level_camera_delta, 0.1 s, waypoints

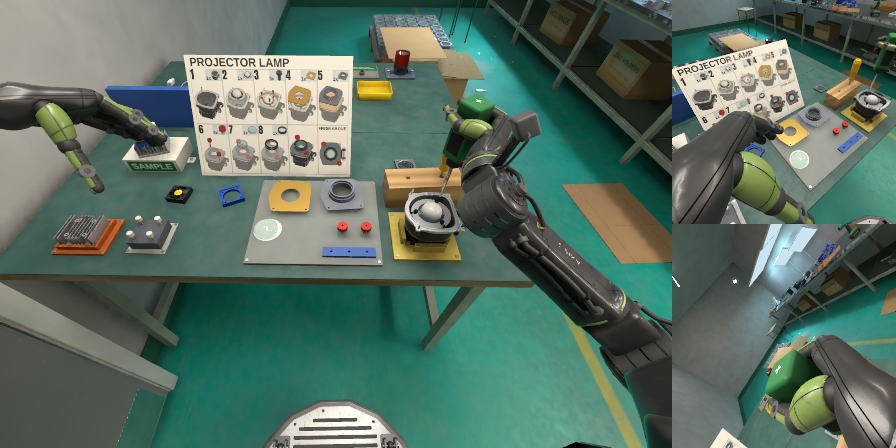R 213 267 478, -44 -1 90, 90 1 44, 9, tips 16 30 123, 21 58 124, 4 51 123, -12 56 121, -27 74 109. L -298 266 337, 54 82 -21, -35 -1 -94, 96, tips 15 12 123, 21 -106 124, 4 -106 125, -13 -107 122, -28 -104 102. Base. Head -1 51. Camera 554, 0 78 63, 100 0 0

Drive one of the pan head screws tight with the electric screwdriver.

R500500500499501500491t502528490i499484494m500496498r500495498l500499500 L501499499500500501500 B500500499 E498499
